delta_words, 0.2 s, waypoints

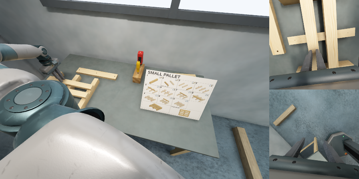R 657 448 -106, 0 100 0, -88 0 -48, 76. L -593 639 568, 0 100 -1, -23 0 -97, 15. Base. Head 37 54. Camera 727, 0 81 59, 100 0 0

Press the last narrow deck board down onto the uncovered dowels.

R down 1 tipaway 0 L left 52 down 1 away 14 tipaway 0 B500500500
